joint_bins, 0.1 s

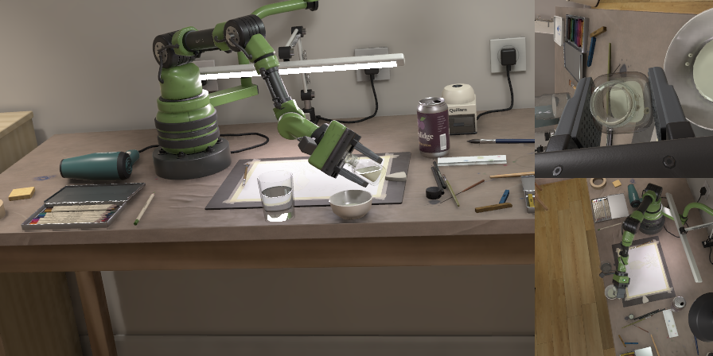R joints -8 73 80 146 44 59, 508 110 77, 82 35 -45, -16 -63 -76, 41. Camera 1765 -856 648, -81 48 -34, 54 83 -12

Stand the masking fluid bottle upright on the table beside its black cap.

129 130 128 125 135 131 91
